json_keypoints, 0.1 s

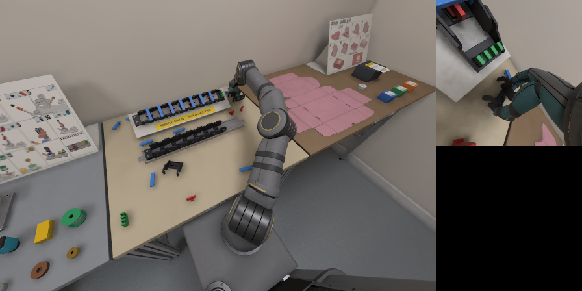R 614 -295 892, -1 -21 -98, 100 -5 0, 51, tips 13 7 105, 18 71 105, 3 71 105. Base. Head -27 52. Camera 7 123 1376, 55 -28 -78, -46 -89 0
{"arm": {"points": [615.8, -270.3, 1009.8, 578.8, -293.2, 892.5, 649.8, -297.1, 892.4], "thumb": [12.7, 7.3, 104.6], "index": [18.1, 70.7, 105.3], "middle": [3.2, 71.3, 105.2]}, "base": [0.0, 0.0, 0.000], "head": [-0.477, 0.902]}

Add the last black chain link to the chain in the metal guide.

{"arm": {"points": [615.9, -269.3, 1041.9, 586.2, -292.7, 924.5, 642.7, -295.8, 924.5], "thumb": [13.5, 22.8, 103.3], "index": [17.8, 60.3, 104.4], "middle": [3.2, 66.0, 104.4]}, "base": [0.2, 0.0, 0.000]}
